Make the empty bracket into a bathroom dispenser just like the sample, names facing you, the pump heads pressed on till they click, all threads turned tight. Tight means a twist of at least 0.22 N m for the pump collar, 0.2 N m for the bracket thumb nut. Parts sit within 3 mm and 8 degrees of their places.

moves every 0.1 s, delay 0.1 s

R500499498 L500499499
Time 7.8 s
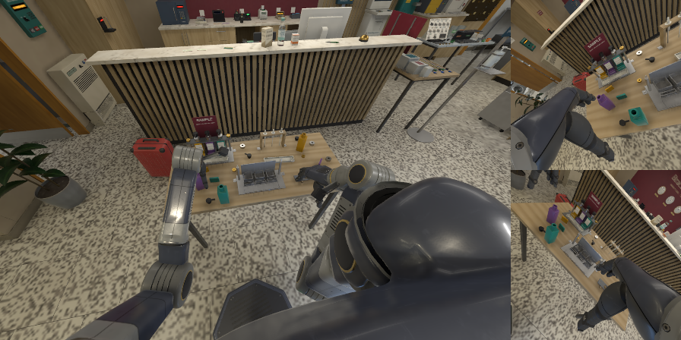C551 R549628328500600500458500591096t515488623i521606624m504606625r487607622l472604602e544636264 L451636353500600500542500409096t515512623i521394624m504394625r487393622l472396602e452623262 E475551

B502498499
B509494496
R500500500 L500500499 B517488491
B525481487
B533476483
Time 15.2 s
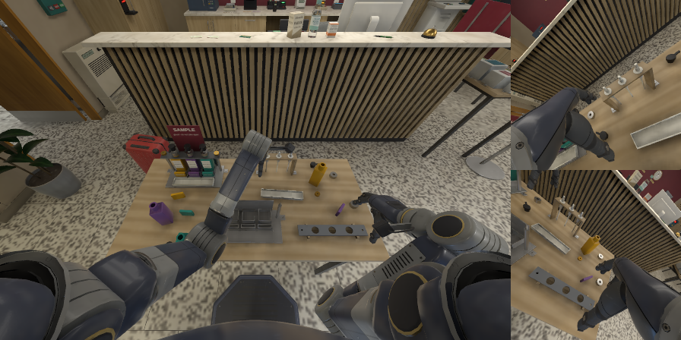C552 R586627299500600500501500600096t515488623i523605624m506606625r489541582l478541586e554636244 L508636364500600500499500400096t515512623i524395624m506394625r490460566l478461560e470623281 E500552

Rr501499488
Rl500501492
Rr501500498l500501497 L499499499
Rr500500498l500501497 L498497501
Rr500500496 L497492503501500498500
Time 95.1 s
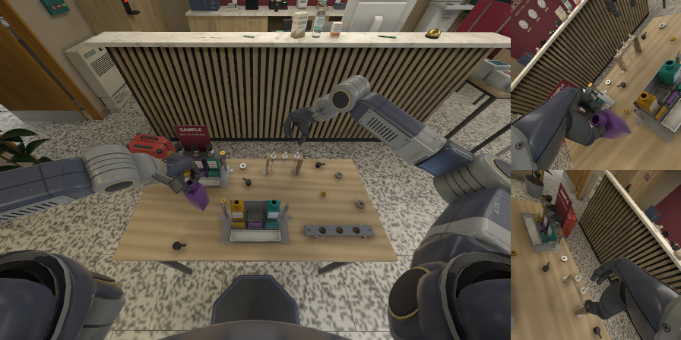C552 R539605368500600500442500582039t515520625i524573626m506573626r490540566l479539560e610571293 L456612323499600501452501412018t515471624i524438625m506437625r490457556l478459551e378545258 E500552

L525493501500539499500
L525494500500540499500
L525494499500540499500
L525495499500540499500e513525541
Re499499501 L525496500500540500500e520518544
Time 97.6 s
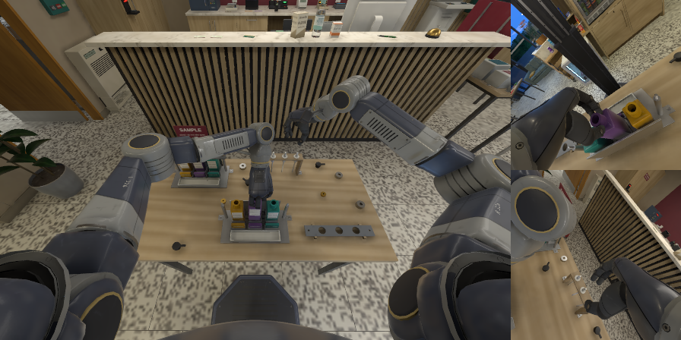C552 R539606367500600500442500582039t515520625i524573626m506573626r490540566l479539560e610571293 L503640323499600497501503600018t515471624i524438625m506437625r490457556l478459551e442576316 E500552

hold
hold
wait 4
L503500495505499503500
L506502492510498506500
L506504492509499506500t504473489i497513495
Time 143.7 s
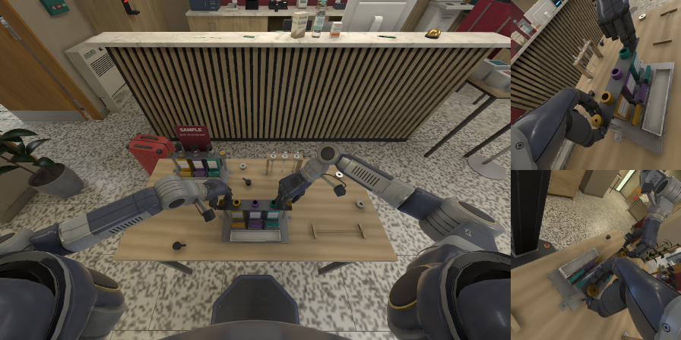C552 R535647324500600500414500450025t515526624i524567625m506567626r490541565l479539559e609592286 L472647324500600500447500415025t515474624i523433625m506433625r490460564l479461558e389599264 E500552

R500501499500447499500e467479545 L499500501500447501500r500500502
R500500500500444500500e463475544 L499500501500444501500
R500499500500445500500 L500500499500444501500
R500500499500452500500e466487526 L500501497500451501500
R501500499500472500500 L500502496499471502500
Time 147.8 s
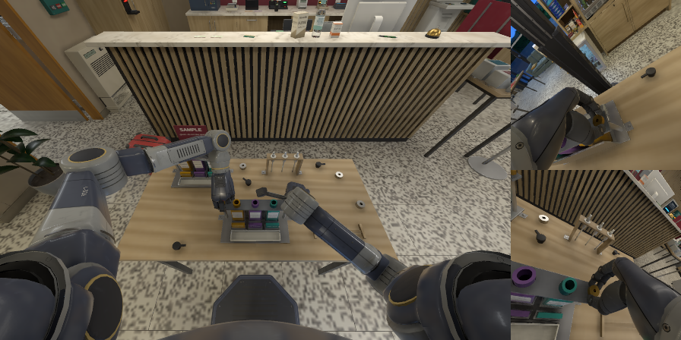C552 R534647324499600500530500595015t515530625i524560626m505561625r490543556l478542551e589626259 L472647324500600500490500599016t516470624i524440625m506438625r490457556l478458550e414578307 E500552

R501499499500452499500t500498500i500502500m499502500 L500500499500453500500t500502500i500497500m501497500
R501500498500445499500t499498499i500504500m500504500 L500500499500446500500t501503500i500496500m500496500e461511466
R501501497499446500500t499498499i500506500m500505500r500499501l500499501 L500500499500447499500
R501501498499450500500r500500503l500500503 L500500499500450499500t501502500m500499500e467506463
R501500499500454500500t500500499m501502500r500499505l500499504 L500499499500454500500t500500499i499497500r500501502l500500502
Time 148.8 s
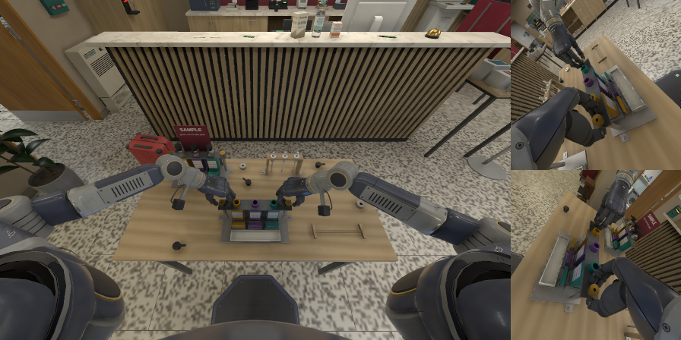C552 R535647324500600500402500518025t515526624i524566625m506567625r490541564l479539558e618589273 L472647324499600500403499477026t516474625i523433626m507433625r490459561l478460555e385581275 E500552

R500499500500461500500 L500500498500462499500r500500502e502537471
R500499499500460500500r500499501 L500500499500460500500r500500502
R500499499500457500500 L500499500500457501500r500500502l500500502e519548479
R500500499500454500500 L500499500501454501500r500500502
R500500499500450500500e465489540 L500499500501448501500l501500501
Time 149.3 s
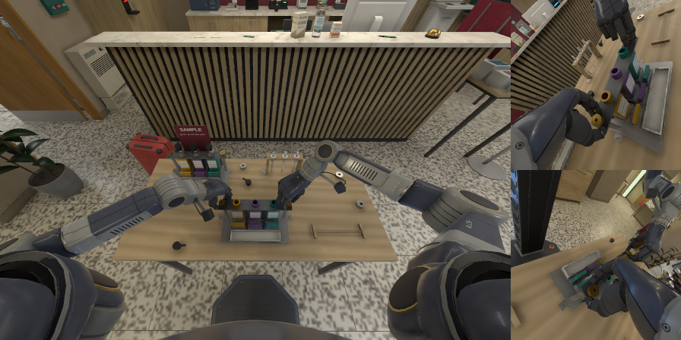C552 R535647324500600500418500442025t515526624i524567625m506567625r490540566l478539560e606587291 L472647324500600500446500416026t515474625i523433626m507433625r490459564l478460558e392605261 E500552

R500500499500445500500 L500500500500444501500r500501501l501500501
R500500500501445500500e460485535 L499500500500445501500r500501501e559544513
R500500500501448499500 L499501499500447501500l500501501
R500500499500461499500 L500502497499460501500r500500501
R500500499500482500500 L500502495499481501500
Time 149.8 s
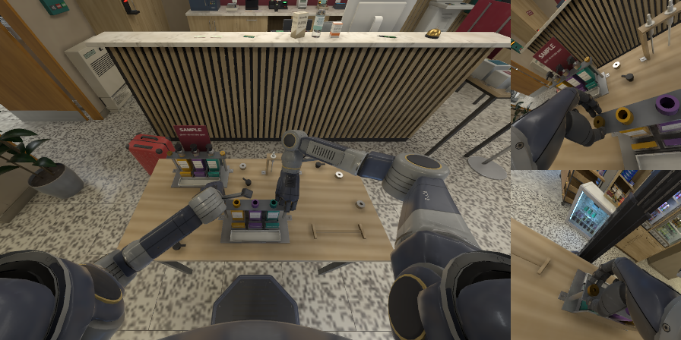C552 R534647324500600500503500400025t515526624i524567625m506567625r490540566l478539560e588580307 L472647325501600501541500409027t515474625i523433626m507433625r490460566l479461560e421627264 E500552

R501499499
hold
R500500499500500499500
hold
R500500499500500500500
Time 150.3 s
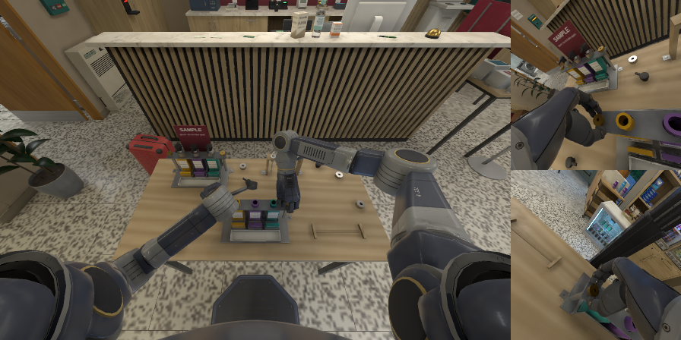C552 R534647324500600500512500401025t515526624i524567625m506567625r490540566l478539560e587580308 L472647324500600501550500413026t515474625i523433626m507433625r490460566l478461560e423627265 E500552

R500499499t500505500i499494500m500495500 Lt500494500i500506500m500505500
R500499499500502500500 L500500499500501500500
Rt500505500i500494500m500495500e500496501 L500500499500502500500t500494500i500506500m500505500
R500500499501502500500t501500500i500498500m500499500 L500499499500503500500t500499499i500501499m500505500
R499500499501513500500t501510497i499495498m500495497r500500499l500500499 L500499499500514500500t500494498i500505498m499502499e484493499
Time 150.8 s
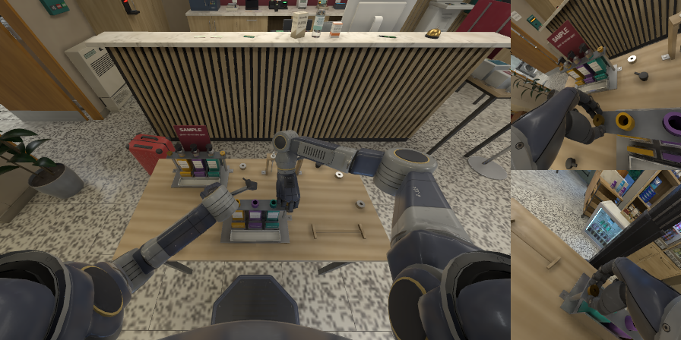C552 R534647324500600500510500401019t514529625i524562626m506564626r490540566l478539560e587579308 L472647324500600500548500412019t515471625i524436626m507437626r490460566l478461560e422627264 E500552

R500500499500533500500t502519494i498491497m500490496r500500497l501500497 L500500500500533500500t501484495i499509497m499506497r500500498l501499498
R500500499500547501500t503525490i498487495m500487494e532513477 L500500499500547500500t501479494i498511497m499508496r500500497e447470487
R500499499500554501500t503524491r500500497 L500499498500554500500t502477493i498510497l501500497
R500499499500555500500m499487494r500500497l501500497e538514463 L500500498500555500500t502476491i498511496m500509496r500500497l500500497
R500499499500551500500 L500500499500551500500t502475490i498514495m500510495r500500497
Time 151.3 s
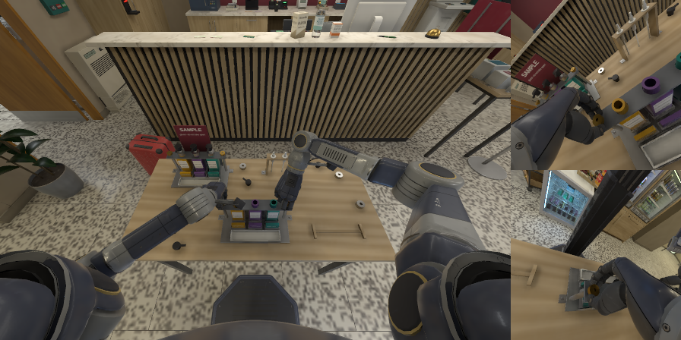C552 R535647324500600500439500421015t515532624i525560625m507563625r490540562l479539557e604586294 L472647324499600500475500403015t516468624i524438625m505438625r490460563l479461557e395609261 E500552

R500499499500546501500r500500497e529509463 L500500499500547499500m500511495r500500497l500500498
R500499499500543501500m500488495r500500497l500500498 L501500499500543499500t501476491r500500497l501499498
R499499499500540500500 L500499499500540499500l501499498e489457525
R499499500500539500500 L500499499500539500500r500499497l500499498
R500499500500540500500r500501498l500501498e515499473 L500499500500540500500
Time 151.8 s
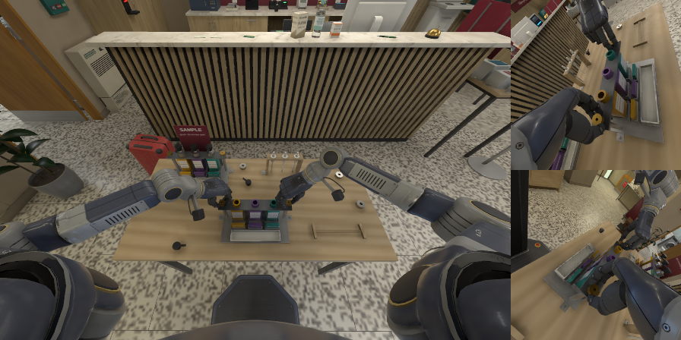C552 R534647324501600500400500493015t515532624i525560625m506562625r491540558l479539553e617589275 L471647324499600500411499455014t515467624i525438625m505438625r491460559l479460554e385584272 E500552

R500499499501541500500e510507472 L501499499500542499500l500500498e512503523
R500499499500542500500e503520471 L501499499500543499500r499499498l500499498
R499499499500543500500i497487495r499502499l500501499 L501499499500543500500
R499499499500543500500 L501499499500543500500
R499499499500544500500e476543480 L501499498500545500500r500498499e527495537
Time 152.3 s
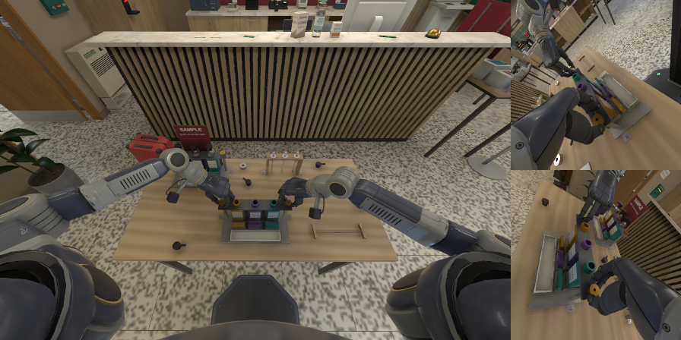C552 R534647324500600500425501566014t514531624i525560625m506562625r490541556l479541551e617600260 L472647324500600500405500532014t515468624i525439625m505438625r490458556l478458551e394585286 E500552

R499499500500549500500 L501499498500549500500
R500499500500554500500 L501500498500553501500e539488542
R500498501500557499500t505525491i497489496r500501499l500501500 L501499498500556501500
R500498500500553499500 L500499498500553501500e540488532
R501499499500532499500 L500499498500532500500
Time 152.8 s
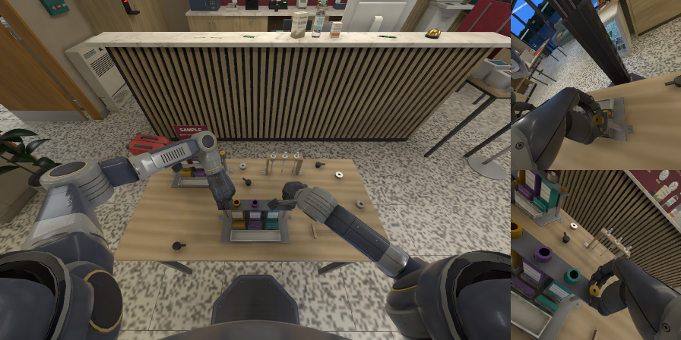C552 R534647324499600500513501599015t513530624i524558625m506561625r490543556l478542551e590626258 L472647324500600500474500596014t515469624i525439625m505439625r490457556l478458551e413580306 E500552

L500499498
hold
R500499499500500499500 L500499498500500501500
Rt506526490m500490496
hold
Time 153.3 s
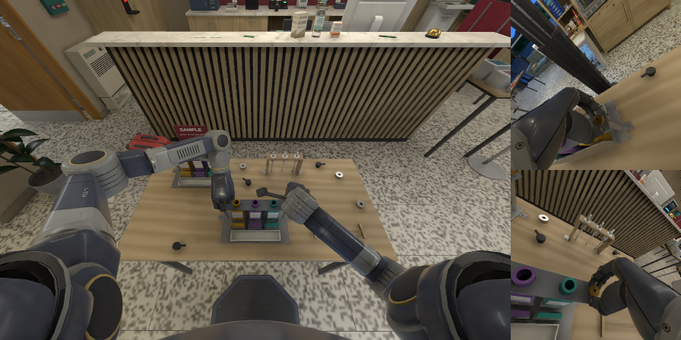C552 R534647324499600500532500595015t513530624i524559625m506561625r490543556l478542551e587627258 L472647324500600500492500600014t516469624i525439625m505439625r490457556l478458551e415579307 E500552

Rt505519494i498493497m500493497 Lt501482494i498509497m500507497
R501499499500498499500t501506499i499498499m500498499 L500499498500499500500t500495498i499503499m500502499
R501499499500492499500t500499500i500501500m500501500 L500499498500492500500t500501500i500499500m500499500
R500499500500471499500t500498500i500502500m500502500e534481497 L500499498501471500500t500502500i500498500m500498500e480505486
R500499499500451499500t500497500i500503500m500503500 L500500499501452500500t500502500i500496500m500496500
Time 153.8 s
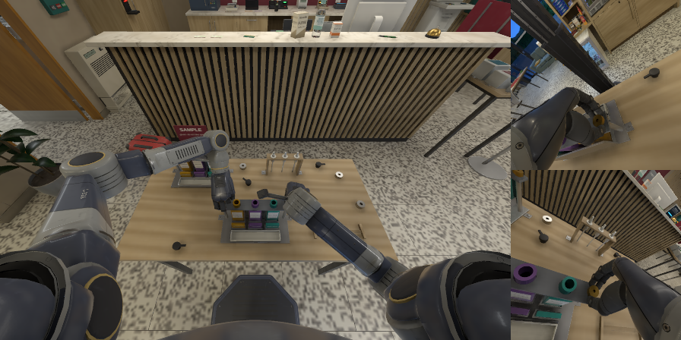C552 R534647324500600501512500599020t514526625i524560625m506563625r490543556l478542551e594624257 L472647324500600500472500596019t515472625i525437625m505438625r490457556l478458551e411580304 E500552

R501500497500445499500t500498499i500504500m500503500 L499500499500446500500t501502500i500496500m500496500e462512466
R501501497499446500500t498499499 L500500499500446500500t501502500
R501502497499450500500i500503500r500500501l500500501 L500500499500450500500m500499500e467508461
R502501499500454500500t500501500i500503500m500501500r500498504l500498504 L499499500500454500500t500501500r500502504l500502504
R501500499500457501500t501501500m500501500r500497505l500499503e517458525 L499499500501456500500e478501466
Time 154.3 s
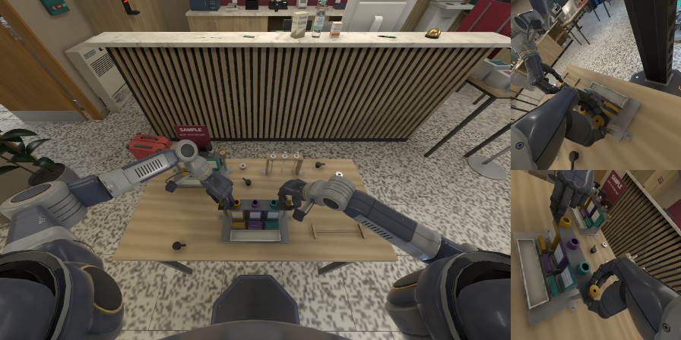C552 R534648324501600500425501566026t513525624i524565625m506566625r490542557l478541552e618597262 L472647324499600500405499532025t516474625i525434625m505434625r490457556l478459551e393585285 E500552

R501499500499458501500t502502500r500498506l501498505 L500500499501458500500i499500500m501499501r500501503l500501503
R501499500500458500500l500500503 L499499499501459500500t499499500r500500502l500500502
R500499500500458501500m501501500l500500503 L500499498500459499500r500500502e489502475
R499499500500460501500r500500502l500500502 L500500498500460499500e495514475
R500499499500461500500r500500502 L501500498500461500500r500500502l501500502
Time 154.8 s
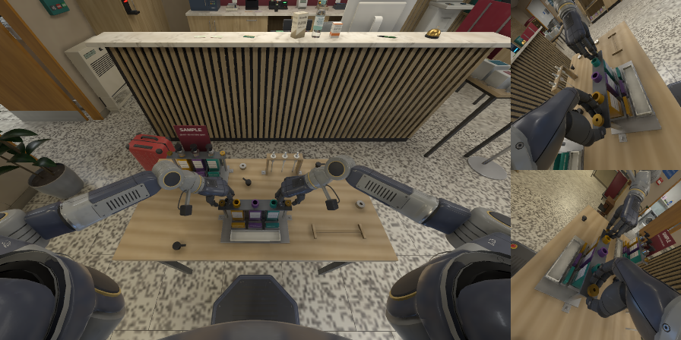C552 R534647324500600500400500494025t515526624i524567625m506567625r490540563l478540557e616588276 L472648324500600500411500455025t515474625i524433625m506433626r490459561l478460556e385587270 E500552

R500500499500459500500r500500502 L500499499500460500500r500500502e509535479
R500500499500456500500r500500502l501500501 L500499500500457500500
R500500499500454499500 L500499500501453501500r500500502l500500502
R500500500500450499500e465488540 L499500500501448501500r500500502
R500500500500445500500l500499501 L499500500500444501500
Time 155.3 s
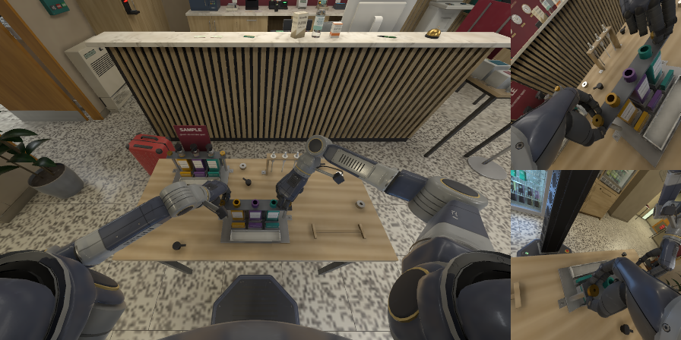C552 R534647324500600500440500420025t515526624i524567625m507567625r490540566l479540559e602585296 L472647324501600500476500403025t515473625i524433625m506433626r490459564l478460558e398612260 E500552

R500499499500446500500e461485533 L500500500500446501500r500501501l500501501
R500500499500450500500 L500500499500449501500r500501501e559532516
R501500499500463499500 L499501497499462501500
R500499499500482499500 L500502496499482501500
R500499499 Lr500500501
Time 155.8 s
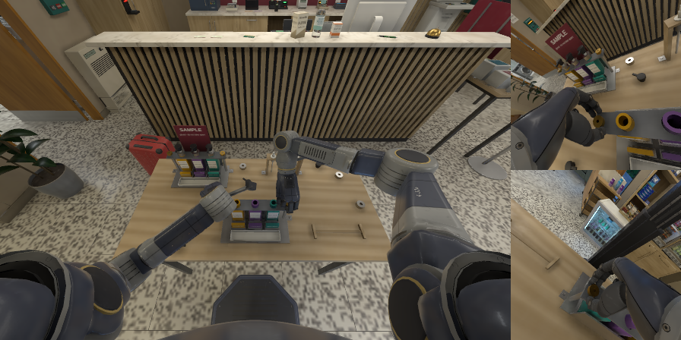C552 R534647324500600499512499401025t515526624i524567625m507567625r490540566l478539560e587580308 L472647324501600501549500413025t514474625i524434625m506433626r490460565l478461559e422627265 E500552

hold
L499500498499500501500
hold
L500500499
hold
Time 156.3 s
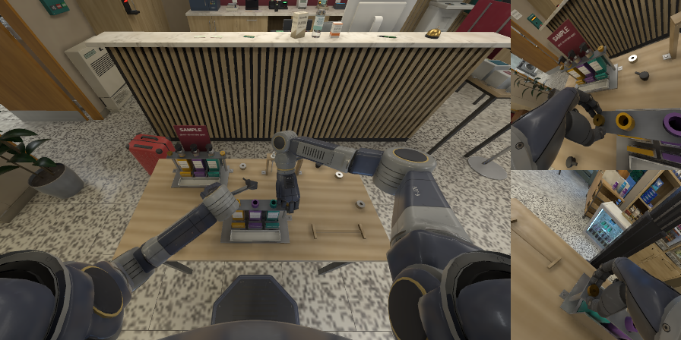C552 R534647324500600500512500401025t515526624i524567625m507567625r490540566l478539560e587580308 L472647324500600500550500413025t514474625i524434625m506433626r490459566l478461559e422627265 E500552

Rt500504501i500497501m500495500 Lt501494500i500505500m500506500
R500499499501502500500 L500500499500502500500
Rt500504500i500496500m500495500 Lt500494500i500505500m500506500
R500500499500502500500t500499500i500494500m500499500 L500499499501502500500t500497499i500501500m500502499
R500500499500513500500i500494500 L500500500501514500500t501488496i499505498m500506497r500500498l501500499
R500500499500533501500t500506499i499498500m499497499e521507486 L500500500500533500500t502478492i498510496m499510495r500500497l501500497e463484489
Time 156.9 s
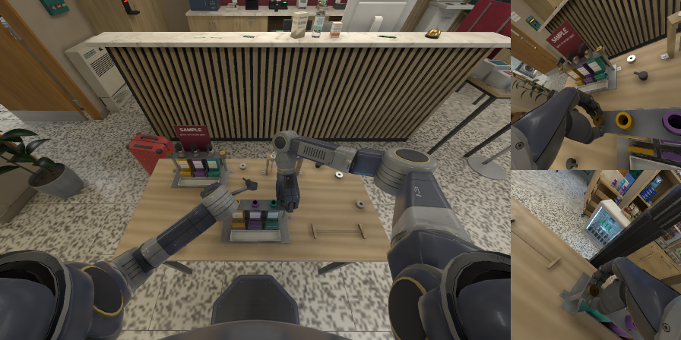C552 R534647324500600500507500400020t515528625i524562626m507564626r490540566l478539560e589581307 L472647324500600500545500411019t515471625i524437626m506437626r490459566l478461559e419626264 E500552

R500500499500547501500t501517496i498494497m499492497r500500498l501500498 L500499499500547500500t503472489i498512495m499512494
R500500499500554500500t502525492i498490496m499488495r500500497e537512470 L500499499500554500500i498511496r500500497
R499499499500555500500t502521493l501501497 L500499499500555500500t502474490r500500497l501499497
R499499499500551501500t501517494i498492497m500490496r500500497e534513462 L501499498500551499500i498512496
R499499500500546501500r500500497l501500497 L501499498499547499500m500510496r500500497
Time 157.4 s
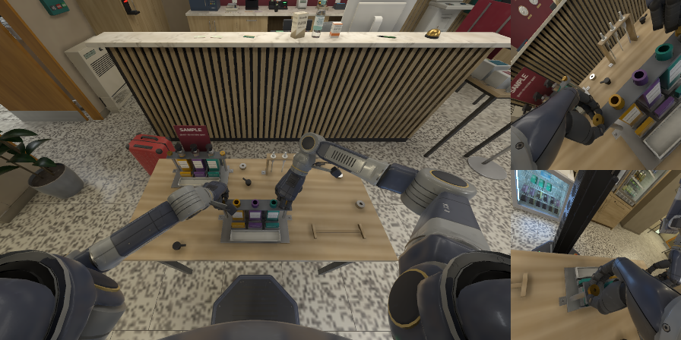C552 R535647324501600500424500435015t515531624i524561625m506563625r490540563l479540557e608587290 L472648324499600500456499410015t515469624i523437625m506439625r490460561l479461555e391604261 E500552

R500499500500543500500l500500498e524507465 L501499498499544499500t502475491r500500497l500500498
R500499500501541500500t501520493i499491496m499489495r500500497l500500498 L500499499500541499500
R500499500501539500500t501522492i499489496m499488495l500500498e517502470 L500499499500539499500m500512495r500499497l500500498
R500499500500539501500t501524491i498489496m499487494r500501497l500501498 L500499499500540499500e506491521
R500499500500541500500l500501498e509509472 L501499499500542499500
